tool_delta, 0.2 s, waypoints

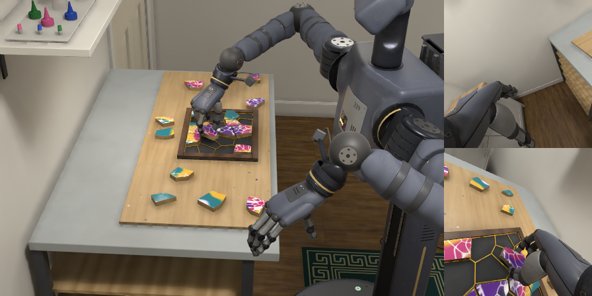R -32 971 1606, 0 100 0, -75 0 -66, 19, tips 15 23 124, 15 69 125, 6 45 62, -10 42 56, -22 41 51. L 125 788 903, 0 100 0, 98 0 20, 96, tips 15 12 123, 21 -106 124, 4 -106 125, -13 -107 122, -28 -104 102. Base. Camera 1867, 1 54 84, 100 -1 0

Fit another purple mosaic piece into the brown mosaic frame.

R516505505499501494485t501511498i501491498m500500500r501499500l500500500 L500500500500500500500 B500500500
